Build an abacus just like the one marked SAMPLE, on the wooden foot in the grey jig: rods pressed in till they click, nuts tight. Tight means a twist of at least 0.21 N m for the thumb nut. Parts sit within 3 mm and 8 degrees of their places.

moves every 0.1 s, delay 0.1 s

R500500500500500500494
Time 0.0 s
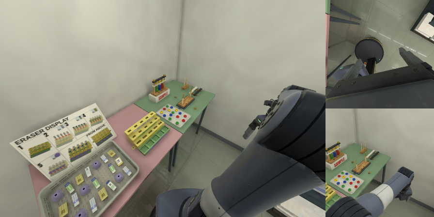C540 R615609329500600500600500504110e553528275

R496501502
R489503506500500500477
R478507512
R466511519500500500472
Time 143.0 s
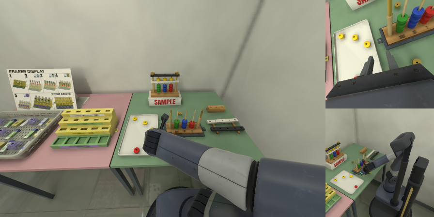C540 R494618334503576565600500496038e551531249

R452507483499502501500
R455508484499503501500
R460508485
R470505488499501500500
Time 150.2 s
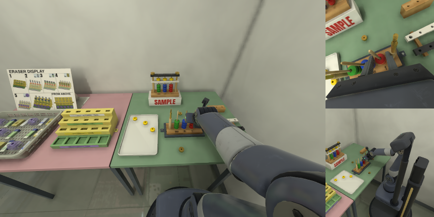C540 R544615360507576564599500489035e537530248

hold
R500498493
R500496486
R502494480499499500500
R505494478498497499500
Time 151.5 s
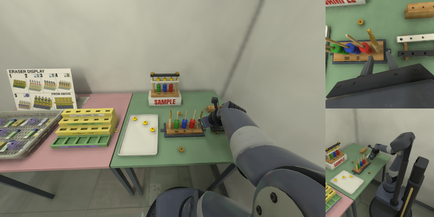C540 R557614352494584553595489529038e533531247

R520504506494483495500
R520504507494483494500
R519503507495484494500
R519503507495484494500
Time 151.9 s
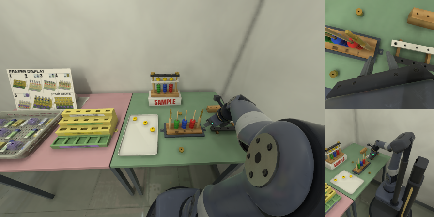C540 R565616354489589545585485551038e536529258

R518503508494484494500
R518503509494483494500
R518503509494483494500
R518503509495484495500
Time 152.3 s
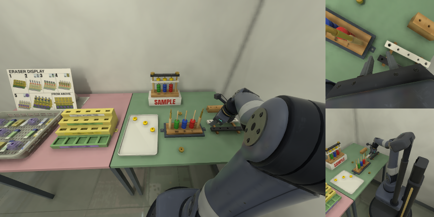C540 R574617358487594532565484574038e542530269

R518503510495484495500
R519503510494483494503
R518503511494484494500
R517502511495484494500
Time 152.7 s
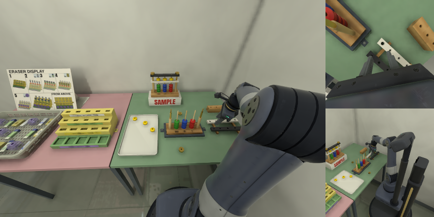C540 R582619362488597521544487589041e548532280

R518502511495483494500
R518503511495483495500
R518503510495484495500
R518503510495484494500
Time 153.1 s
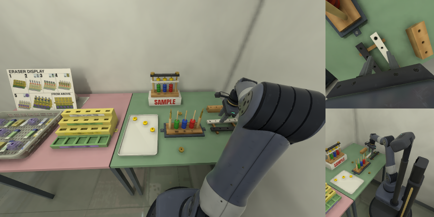C540 R590620367492599510519492598041e554536290

R517502510495484494500
R516502510495486495500
R512501507497490496500
R507501504498493498500
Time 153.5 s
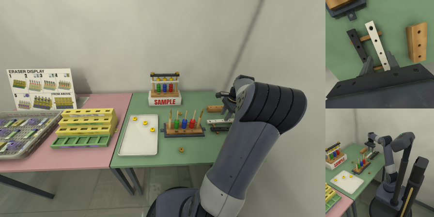C541 R596621370498600501496499600041e558540296

R503500501
R501500500500499499500
hold
hold
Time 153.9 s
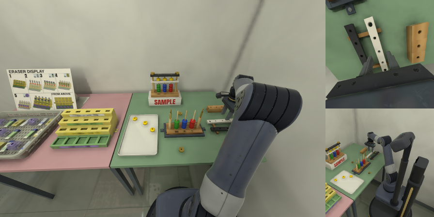C541 R598621370500600500491500600041e559541298

hold
hold
R500499499
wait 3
R499506499
R499513499
R499521499
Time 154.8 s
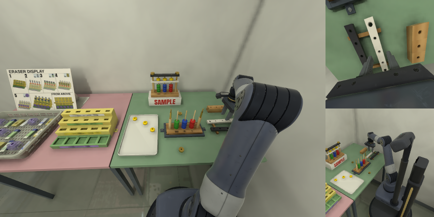C541 R598622370500600500491500600041e558541298

R498525499
R499521499
R500513499
R500506499
